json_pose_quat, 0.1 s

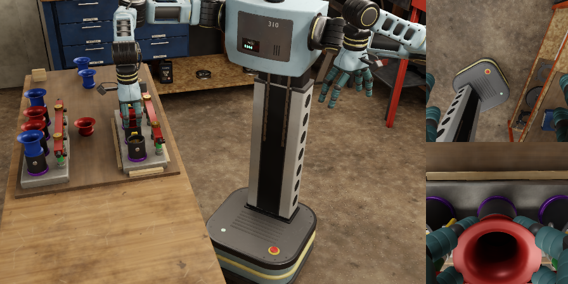R 535 -237 970, 0 0 -100, -71 -71 0, 28, tips 19 -23 129, 19 22 129, -19 23 129, -19 -22 129. L 355 353 1132, 0 0 -100, 87 -50 0, 112, tips 19 66 131, 19 -66 131, -19 -66 131, -19 66 131. Base. Camera 1500 612 1702, -73 -42 -54, -50 86 1
{"right": {"position": [0.535, -0.237, 0.970], "rotation": [0.000, -0.924, 0.383, 0.001], "gripper": 0.028, "thumb": [0.019, -0.023, 0.129], "index": [0.019, 0.022, 0.129], "middle": [-0.019, 0.023, 0.129], "ring": [-0.019, -0.022, 0.129]}, "left": {"position": [0.355, 0.353, 1.132], "rotation": [0.002, 0.866, 0.501, 0.000], "gripper": 0.112, "thumb": [0.019, 0.066, 0.131], "index": [0.019, -0.066, 0.131], "middle": [-0.019, -0.066, 0.131], "ring": [-0.019, 0.066, 0.131]}, "base": [0.000, 0.000, 0.000]}

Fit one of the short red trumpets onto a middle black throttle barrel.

{"right": {"position": [0.535, -0.237, 0.972], "gripper": 0.043, "thumb": [0.019, -0.034, 0.130], "index": [0.019, 0.034, 0.130], "middle": [-0.019, 0.034, 0.130], "ring": [-0.019, -0.033, 0.130]}}
